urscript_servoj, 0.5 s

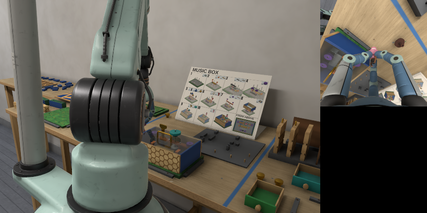R joints -37 36 100 -4 41 26, 417 311 103, 1 0 -100, 97 24 1, 8, tips 0 -12 146, 10 6 146, -11 6 146. Torso joints 322. Base. Camera -289 -337 466, 75 59 -30, 62 -78 1
servoj([-0.6429, 0.6215, 1.7414, -0.0739, 0.7142, 0.4562])
rq_move(240)
set_thumb([0.000, -0.012, 0.146])
set_index([0.010, 0.006, 0.146])
set_middle([-0.011, 0.006, 0.146])
set_torso([0.322])
set_base([0.000, 0.000, 0.0000])

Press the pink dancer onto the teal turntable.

servoj([-0.5064, 0.3970, 1.8810, -0.0576, 0.7957, 0.4137])
rq_move(255)
set_thumb([0.000, -0.006, 0.144])
set_index([0.003, 0.001, 0.142])
set_middle([-0.005, 0.002, 0.143])
set_base([0.000, 0.000, -0.0002])
